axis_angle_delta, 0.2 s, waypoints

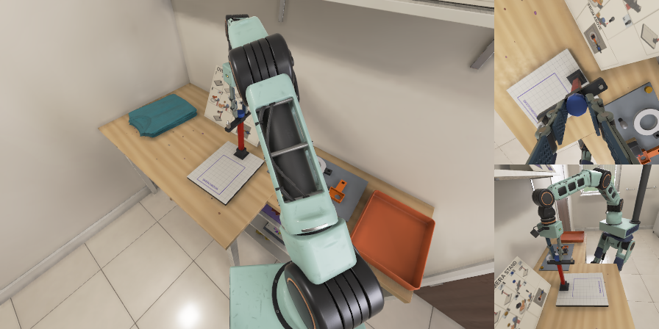R 664 118 285, 0 0 -100, 53 -85 0, 35. Base. Camera -4 130 753, 63 -4 -78, -6 -100 0

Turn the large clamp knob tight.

position: 0.0 0.0 -0.2; rotation: -0.14 0.35 0.92 0.8; gripper: 5.1
base: 0.0 0.0 0.0
